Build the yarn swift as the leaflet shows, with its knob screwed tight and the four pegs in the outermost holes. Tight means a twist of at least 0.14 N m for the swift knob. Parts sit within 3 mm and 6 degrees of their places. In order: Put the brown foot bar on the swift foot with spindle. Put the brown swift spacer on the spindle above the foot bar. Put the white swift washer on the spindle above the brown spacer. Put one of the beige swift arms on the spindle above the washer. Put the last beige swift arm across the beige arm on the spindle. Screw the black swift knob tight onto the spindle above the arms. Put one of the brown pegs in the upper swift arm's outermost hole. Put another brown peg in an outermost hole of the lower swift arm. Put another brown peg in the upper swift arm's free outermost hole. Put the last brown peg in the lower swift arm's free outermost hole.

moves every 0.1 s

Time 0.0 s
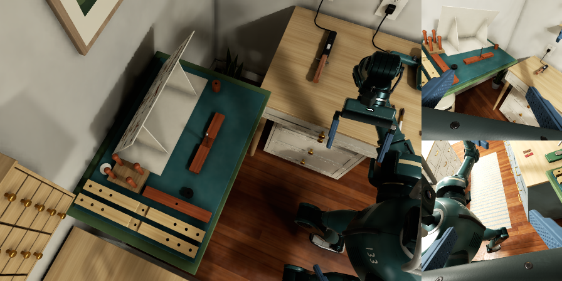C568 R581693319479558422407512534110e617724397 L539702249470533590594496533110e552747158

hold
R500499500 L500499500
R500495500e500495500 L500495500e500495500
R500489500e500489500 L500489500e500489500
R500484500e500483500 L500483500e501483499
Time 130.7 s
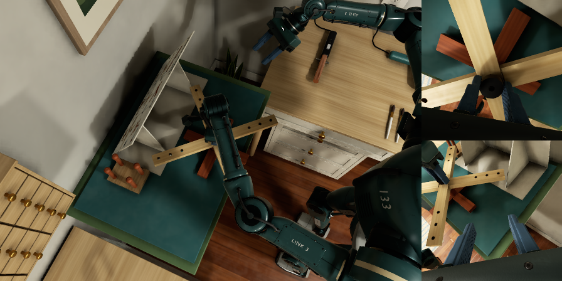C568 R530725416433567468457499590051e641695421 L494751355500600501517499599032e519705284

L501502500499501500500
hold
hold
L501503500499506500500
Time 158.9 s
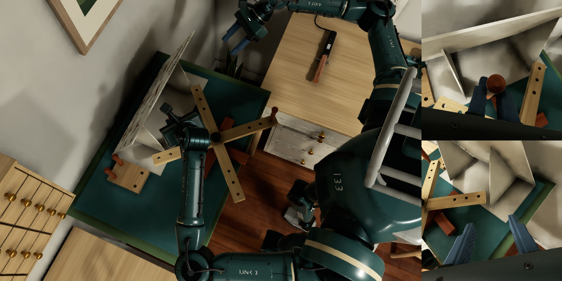C568 R505725426433567468456499590051e615696431 L463724360463571560585500553015e484707256

L531512545500503500500
L532512546500504500500
L529511543501503501500
L525509537501503501500
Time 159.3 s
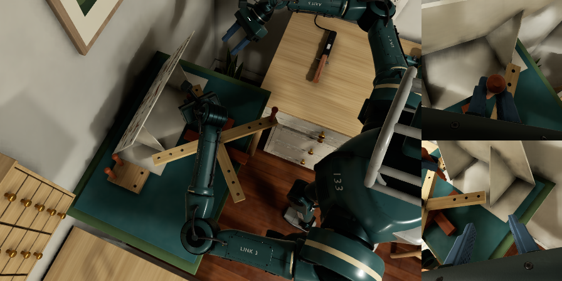C568 R505725426433567468456499590051e615696431 L475729380465571561587500550015e487708274

L520508528
L513505518
L506503509500501500500
hold
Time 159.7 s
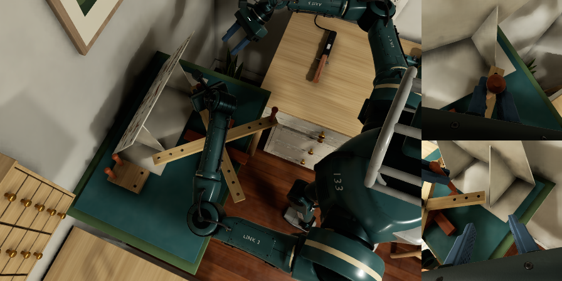C568 R505725426433567468456499590051e615696431 L481732389466571562588500548015e490709282

L500500500
hold
L500500501
L498502507
L497504515
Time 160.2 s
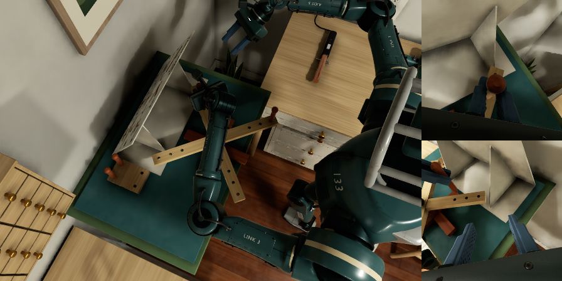C568 R505725426433567468456499590051e615696431 L480732390466571562588500547015e490709283

L495506524
L494507529
L494507527
L496507521
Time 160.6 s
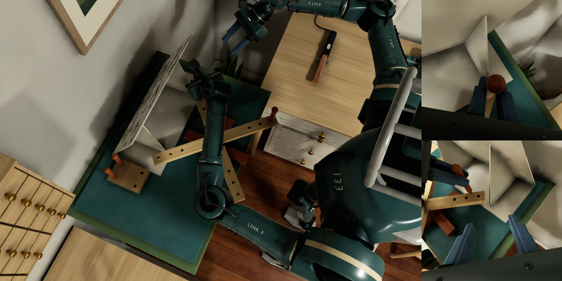C568 R505725426433567468456499590051e615696431 L478735401467571562588500547015e495708292

L497508512
L499510506
L500510502
L501508500
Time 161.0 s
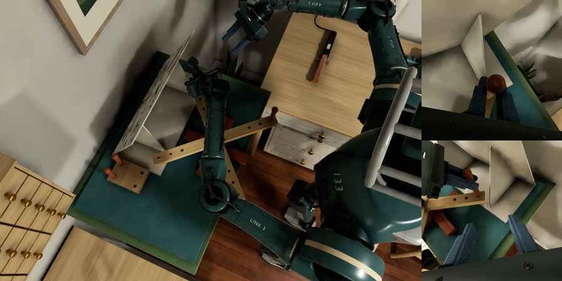C568 R505725426433567468456499590051e615696431 L477739404466571562588500548015e497709295

L500505499
L500504499
hold
L501501499
